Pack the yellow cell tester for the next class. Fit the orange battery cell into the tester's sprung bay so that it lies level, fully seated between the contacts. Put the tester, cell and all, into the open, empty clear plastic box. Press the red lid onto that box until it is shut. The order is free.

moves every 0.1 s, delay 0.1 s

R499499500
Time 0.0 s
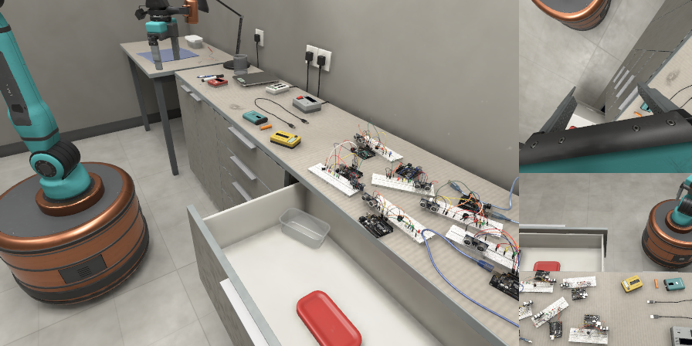C535 R429569507500600500525500597110

R503503496500497500500
R509508490500492500500
R517515482500486500500
R523521475500482500500
R527525471500479500500
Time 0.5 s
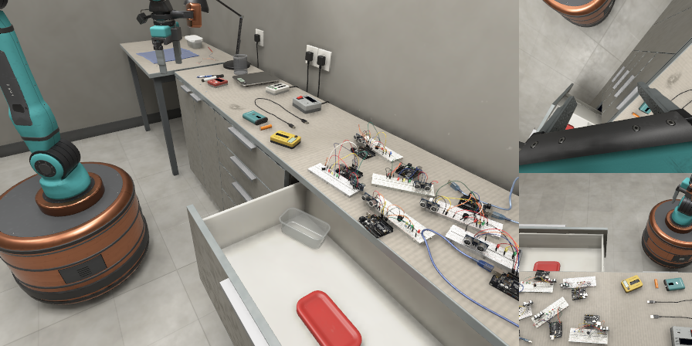C535 R433573503500600500515500599110

R528527469500477500500
R529527469500476500500
R529527469500476500500
R529526468500477499500
R529526468500477499500
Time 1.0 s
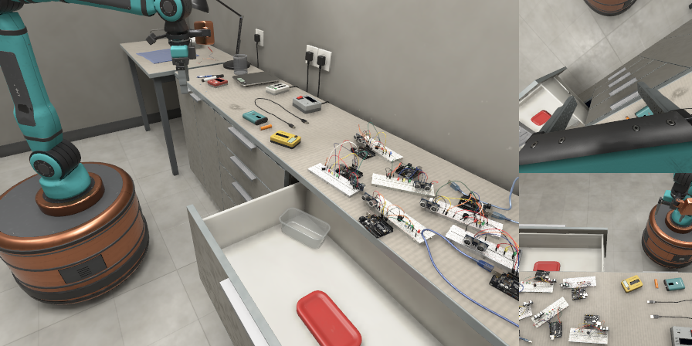C535 R445584491499600500481500598110

R529527468500477500500
R529527469500476500500
R530528469500476500500
R529527469500477499500
R529526469500477499500
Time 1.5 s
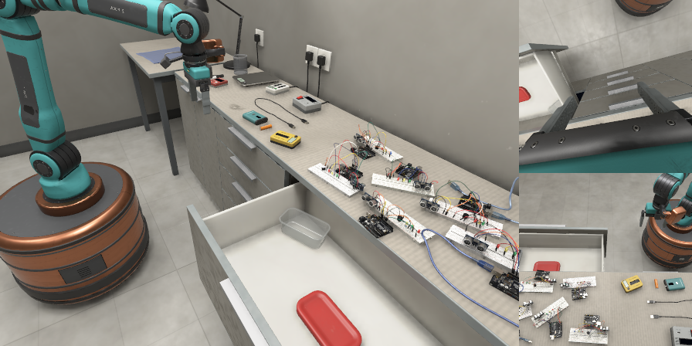C535 R458596478500600500449499586110

R529527469499477500500
R530527469499476500500
R530527469499476500500
R529527469500477500500
R529526469500477500500
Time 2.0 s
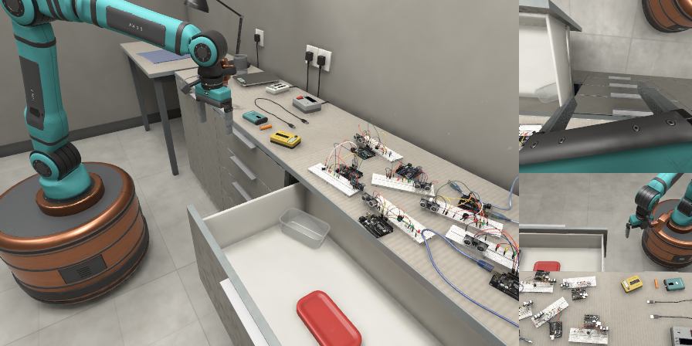C535 R472609463500600500421500561110

R529527469500477500500
R529526468500477499500
R529527469500477499500
R530526469500476499500
R529527469500476500500
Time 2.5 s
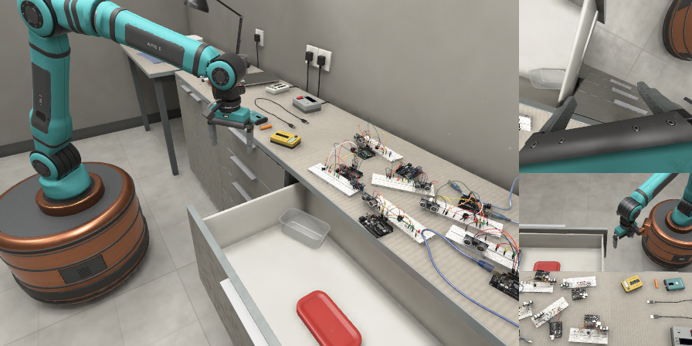C535 R484619452500600500406500535110

R530527469500476500500
R529527470499477500500
R529527469499477500500
R529526469499477500500
R530527469500477499500
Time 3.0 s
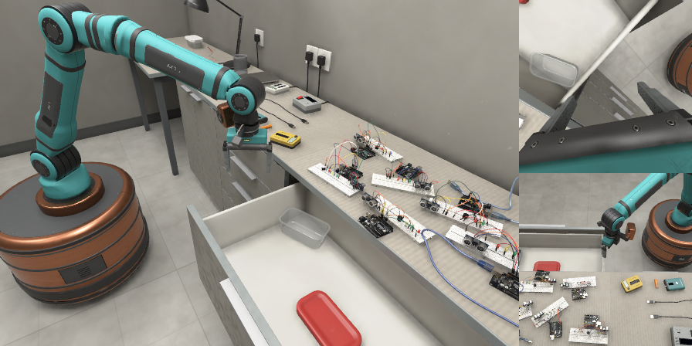C535 R497631439500600500400500500110

R530527470500477499500
R529527469500477499500
R529527469500477500500
R530527469499476500500
R530527470499476500500
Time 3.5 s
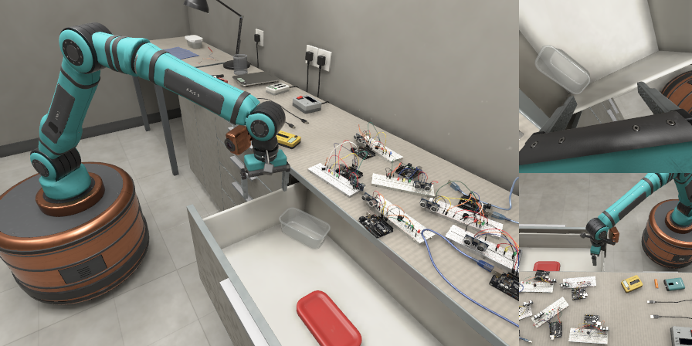C535 R511644424500600501407500464110

R530526470499476499500
R529526470500477499500
R528526470500478500500
R525523473500480500500
R521519478499484500500
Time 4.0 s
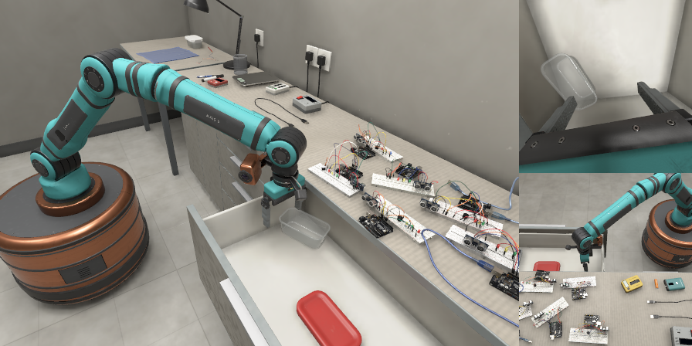C535 R522655413500600501422500437110

R515512485499488499500
R509507491499492499500
R505503496
hold
R500500500500500500500
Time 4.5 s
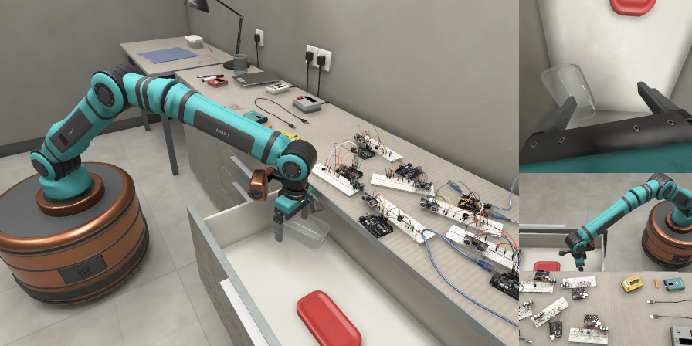C535 R528660408500600500432500427110

hold
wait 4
R499497502
R499496502
hold
hold
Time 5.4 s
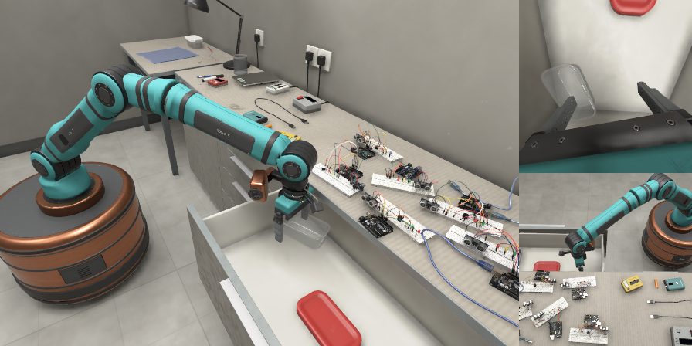C535 R528659408500600500432500427110

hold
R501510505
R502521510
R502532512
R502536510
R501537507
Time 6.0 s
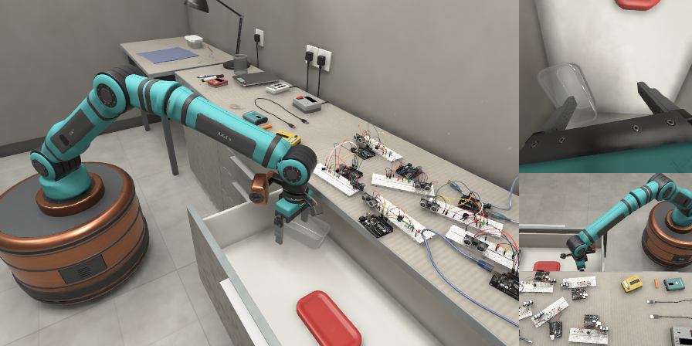C535 R528665410500600500432500427110

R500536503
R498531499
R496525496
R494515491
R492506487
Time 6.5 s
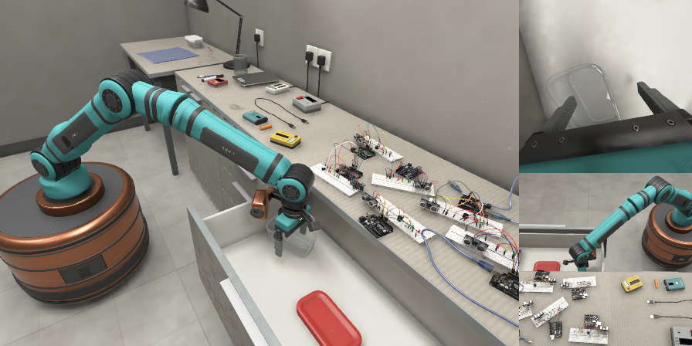C535 R528680411500600500432500427110

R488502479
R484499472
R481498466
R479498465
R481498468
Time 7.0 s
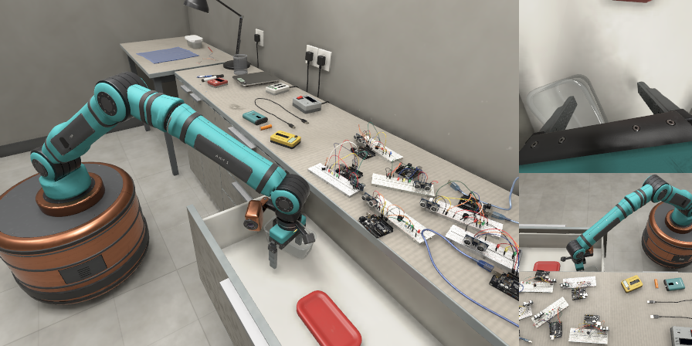C535 R523682401500600500432500427110

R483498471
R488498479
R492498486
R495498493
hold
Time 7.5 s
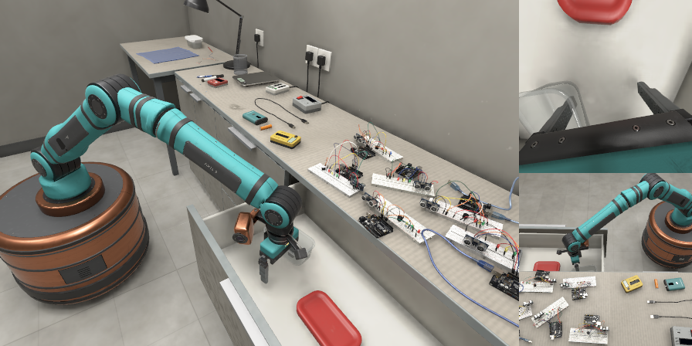C535 R517682390500600500432500427110

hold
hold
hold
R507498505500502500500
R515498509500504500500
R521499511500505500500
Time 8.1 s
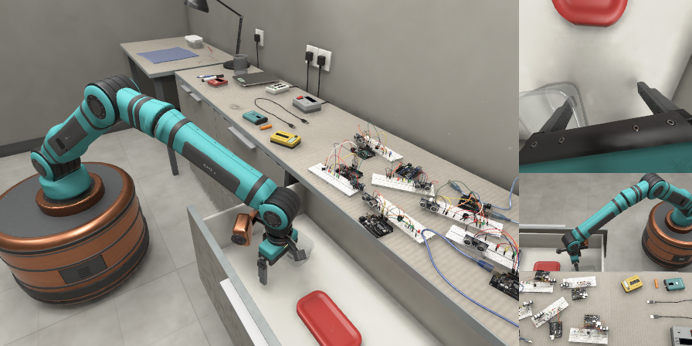C535 R517682389500600500432500427110

R522499509500505500500
R518498502
R515498496500502500500
R512498491
R511499490
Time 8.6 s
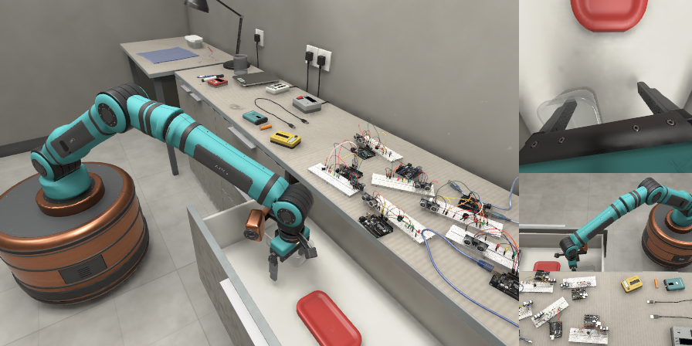C535 R526682391500600500427500431110

R508499491
R506498494
R503498497
hold
hold
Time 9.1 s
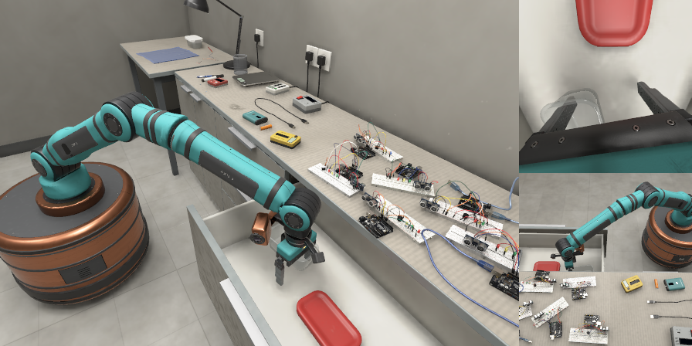C535 R529682388500600500427500431110

hold
R498484502
R495469505
R492451511499503500500
R488443519500506500500
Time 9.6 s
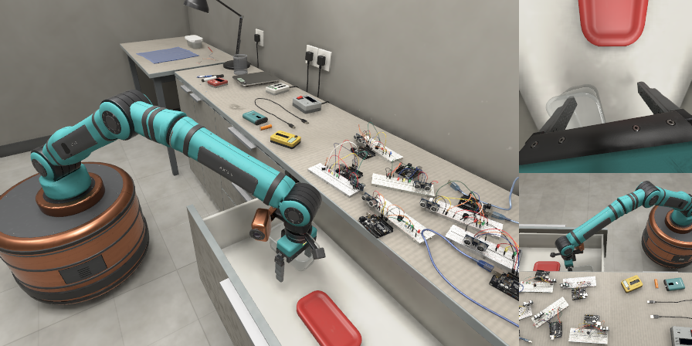C535 R528676389500600500427500431110

R485445529500512500500
R482452539500517500500
R480461545500521500500
R480465547500523500460
R479467547500523500460
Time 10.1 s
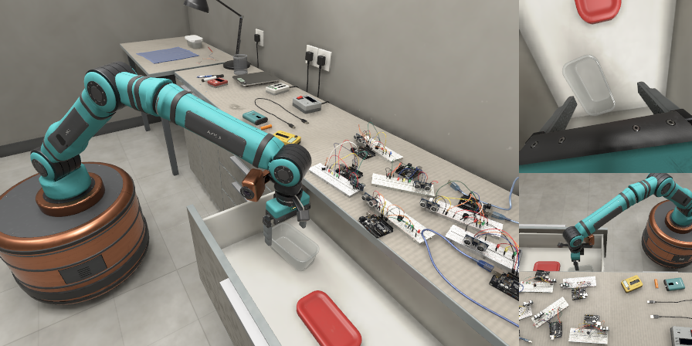C535 R522657402500600500415500448110

R480467548500523500460
R480467548500524500460
R480467548500524500473
R480468550501524500500
R481469552501523500500
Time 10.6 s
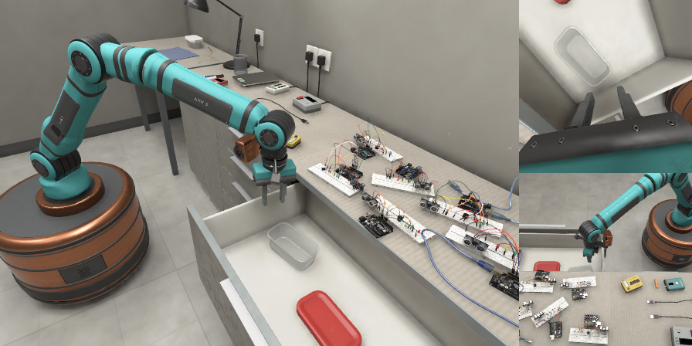C535 R513643422500600499402500480042

R483470555501523500500
R485470558500523500500
R486471560500524500500
R488472563500524500500
R490475565501524500500
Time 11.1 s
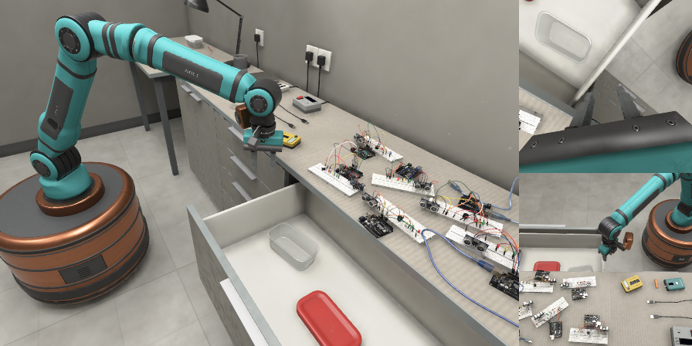C535 R506632445500600499401500515042

R492477566501523500500
R495482566501523500500
R498485567500523500500
R501490568500524500500
R504493568500524500500
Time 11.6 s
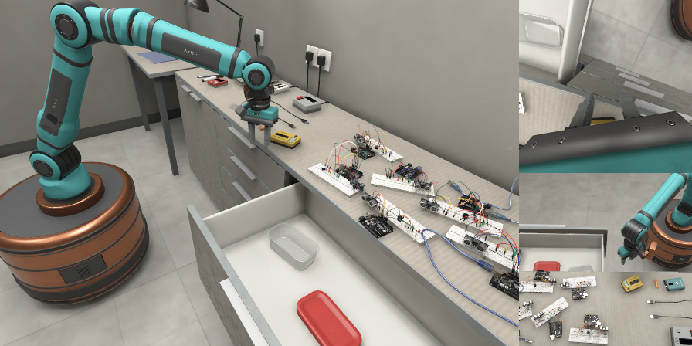C535 R504624473500600499412500547042

R507496568501524500500
R509498568501523500500
R509499568501523500500
R509500566500522500500
R507500556500519499500
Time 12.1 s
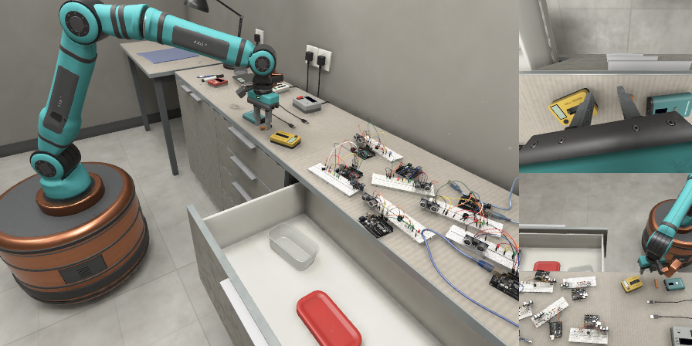C535 R507623501500600500433500574042

R506500544500515499500
R503499528501510499500
R501499517501506500500
R500499508
hold
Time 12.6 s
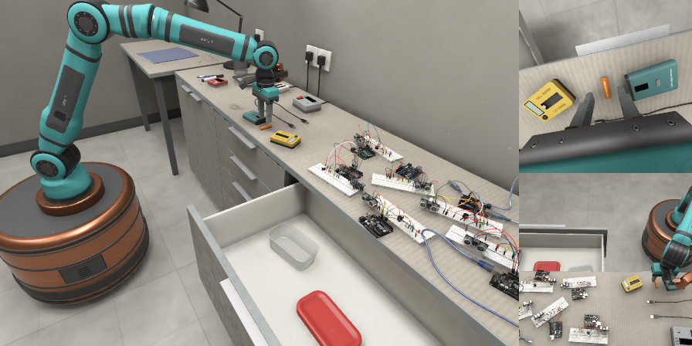C535 R509623516500600500448500585042

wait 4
R499498499
R499498498
hold
R499498498
hold
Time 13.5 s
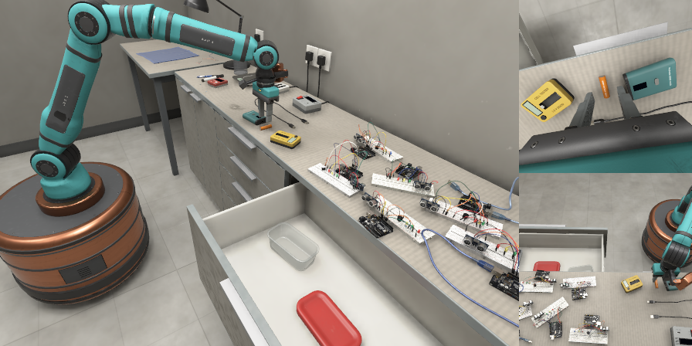C535 R509623517500600500448500585042

hold
R500506498500501500500
R501514498
R501520498
R500521499
R499516499
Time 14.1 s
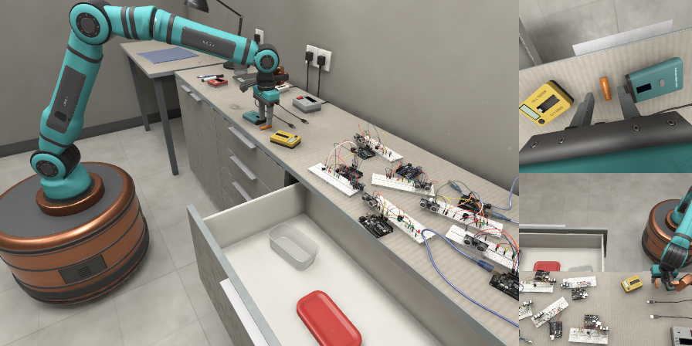C535 R510627516500600500449500586042

R499511499500500499500
R499505499
hold
hold
R499499500500500500460
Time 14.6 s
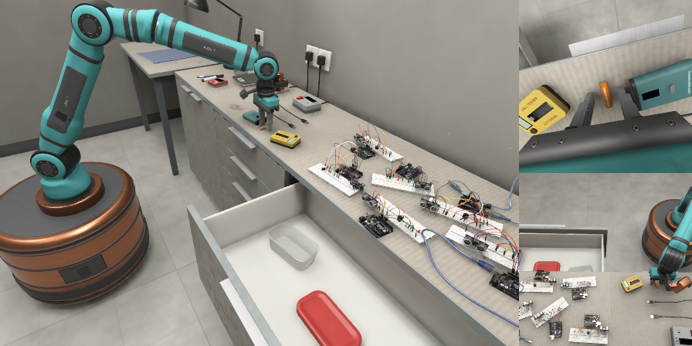C535 R510632516500600500449500586042

R499499500500500500460
R499499500500500500470
hold
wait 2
R499485499
R501473496500499500500
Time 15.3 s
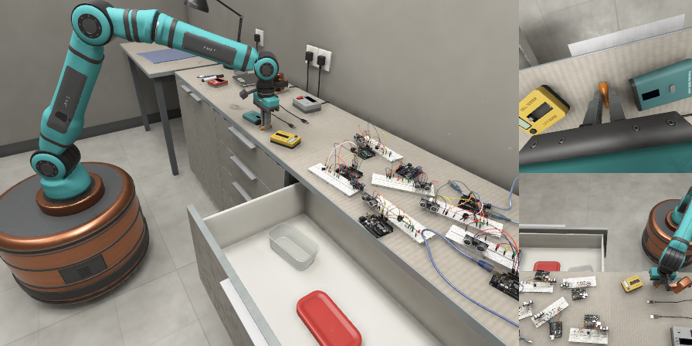C535 R510632516500600500449500586013

R509469483500494500500
R518475467500489500500
R526488452500484500500
R530496445500482500500
R528499447500482500500
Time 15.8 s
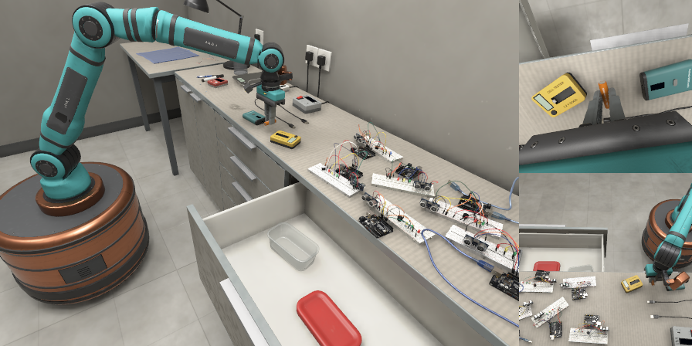C535 R515624508500600500440500580013

R524501454500482500500
R515500470500478500500
R507499485500471500500
R502498495500460499500
R500499498500452499500
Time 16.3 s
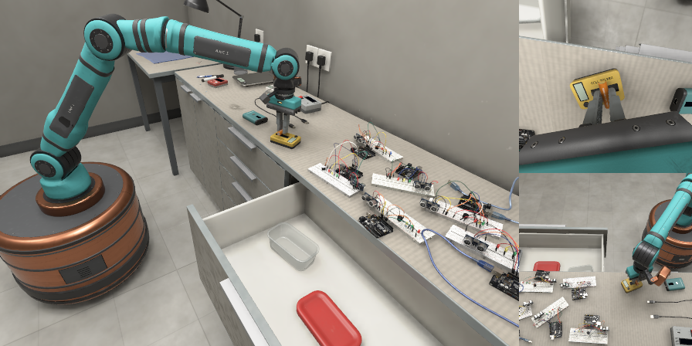C535 R524624492500600500418500558013

R499499499500446500500
R499499500500444500500
R499499500500443501500
R499498500500443500500
R499498500500443500500
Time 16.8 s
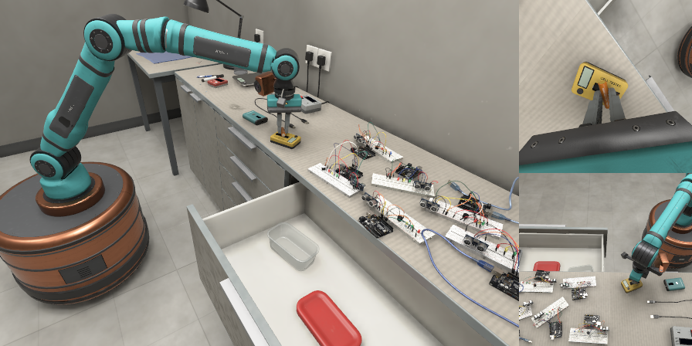C535 R525624491500600500401500486013

R499498500500445500500
R499498500499455500500
R499499499499467500500
R499498499499480500500
R499498499500490500500
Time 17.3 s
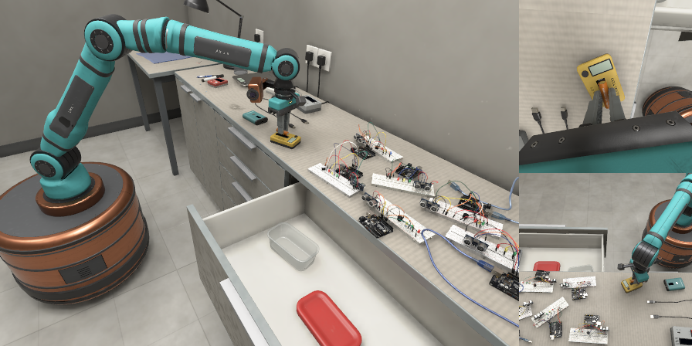C535 R525624491500600500434500425013

R499498500500496500500
hold
hold
hold
hold
R499503500501499499500
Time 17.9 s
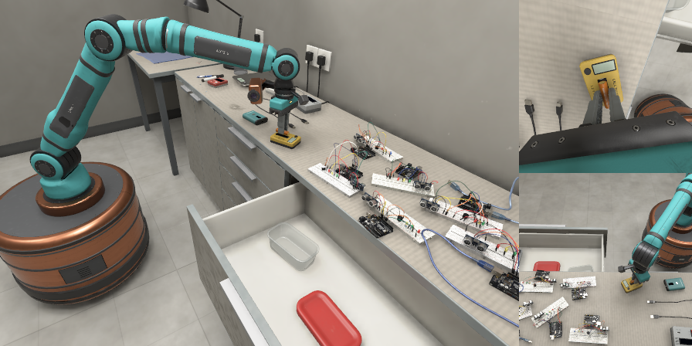C535 R525624491500600500441499419013

R499507500
R499510500
R499511500500499500500
R499511500
R499512500
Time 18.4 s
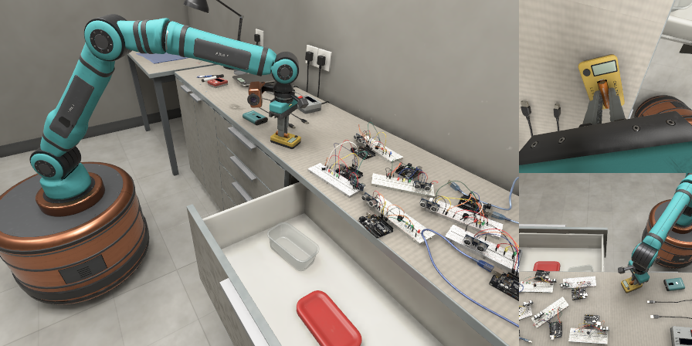C535 R525627491501600500443501418013

R499512500
hold
hold
R499504500
R499499500
R499498500
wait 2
R499497500500500500511
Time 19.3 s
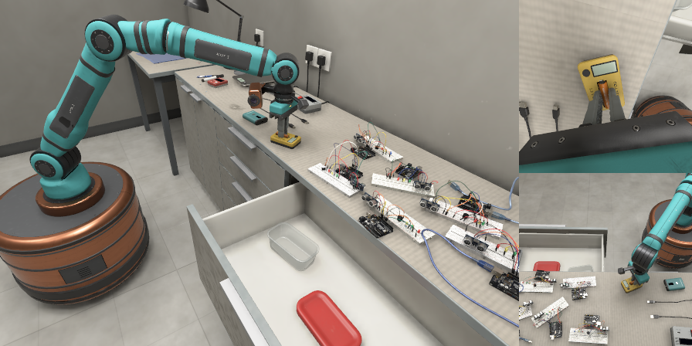C535 R525628491500600500443500418013

hold
hold
R499498500
R499497500
R499492500
R499486500
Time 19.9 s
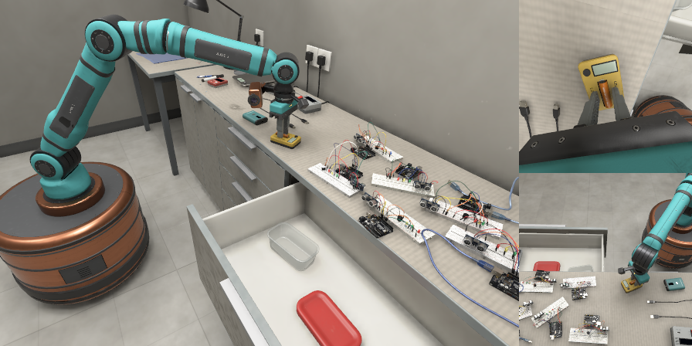C535 R525627492500600500443500418024

R499486499
R499490499
R499495499
R499497500
hold
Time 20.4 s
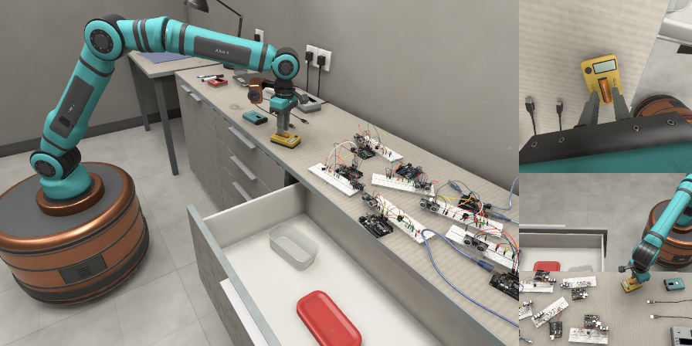C535 R525624491500600500443500418024

R499498500500500500476
hold
hold
hold
R499500499
R499504500
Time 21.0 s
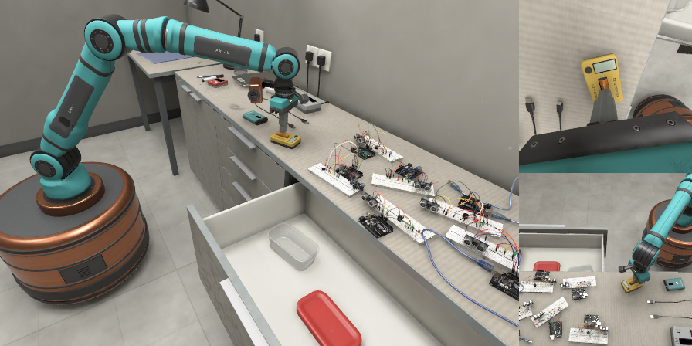C535 R525624492500600500443500418000

R499509500
R499511500
R499511499
R499512499
R499514499
